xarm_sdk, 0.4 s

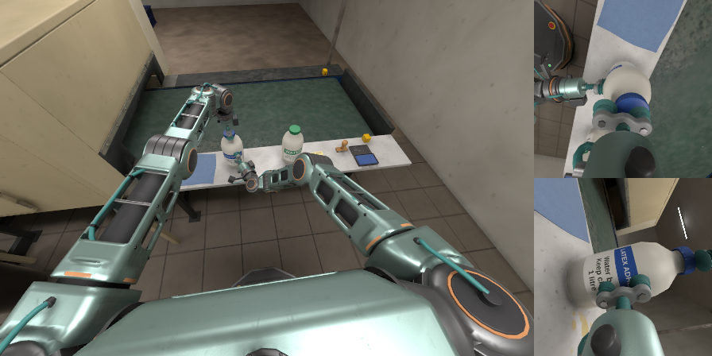R 699 60 90, 92 39 -2, 2 1 100, 0. L 736 75 202, 4 0 -100, 99 9 4, 0. Camera 119 -10 759, 55 -7 -83, -13 -99 0
right.set_servo_cartesian([699.3, 59.9, 89.8, 91.4, -0.1, 113.2])
right.set_gripper_position(0)
left.set_servo_cartesian([736.2, 75.2, 202.0, 177.6, 0.4, 95.3])
left.set_gripper_position(0)

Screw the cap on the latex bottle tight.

right.set_servo_cartesian([697.9, 59.9, 88.2, 91.6, -0.2, 113.3])
left.set_servo_cartesian([735.3, 75.3, 207.0, 178.5, 0.2, 95.3])
left.set_gripper_position(850)
